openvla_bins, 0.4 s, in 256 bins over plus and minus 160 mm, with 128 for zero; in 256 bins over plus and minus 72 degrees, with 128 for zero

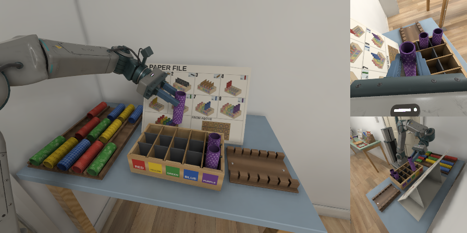R 7 -57 516, 83 56 3, -38 59 -71, 29. Camera 427, -1 -84 -54

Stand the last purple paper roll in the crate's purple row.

197 149 109 116 123 116 52
